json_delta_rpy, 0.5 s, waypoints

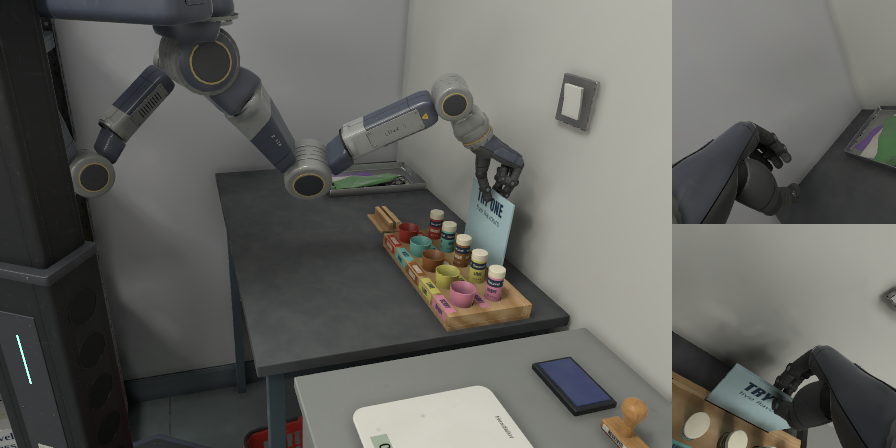R 337 -698 1045, 2 -4 -100, 48 -88 5, 0, tips 15 38 124, 24 52 125, 7 53 125, -10 42 56, -22 42 51. L 567 -43 1111, 41 -21 -89, -91 -3 -41, 28, tips 15 -25 125, 21 -68 126, 4 -68 125, -12 -69 121, -27 -71 109. Base. Camera -696 -636 1451, 87 22 -44, 26 -97 3

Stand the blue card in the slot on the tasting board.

{"right": {"position": {"x": -0.2, "y": 0.0, "z": -5.6}, "thumb": {"thumb_x": 1.8, "thumb_y": 14.0, "thumb_z": -5.0}, "index": {"index_x": -2.0, "index_y": -6.0, "index_z": -2.0}, "middle": {"middle_x": -0.7, "middle_y": -6.6, "middle_z": -3.1}, "ring": {"ring_x": 0.0, "ring_y": 1.0, "ring_z": -1.0}, "little": {"little_x": 0.7, "little_y": -0.9, "little_z": 0.7}}, "left": {"position": {"x": 0.0, "y": 0.0, "z": 0.1}, "thumb": {"thumb_x": -0.5, "thumb_y": 0.5, "thumb_z": -0.1}, "index": {"index_x": 0.1, "index_y": -0.3, "index_z": 0.3}, "middle": {"middle_x": 0.0, "middle_y": -0.1, "middle_z": 0.0}, "ring": {"ring_x": 0.0, "ring_y": -0.3, "ring_z": -0.1}, "little": {"little_x": 0.2, "little_y": 0.1, "little_z": -0.2}}, "base": {"forward": -0.2, "left": -0.1, "turn_left": 0.0}}
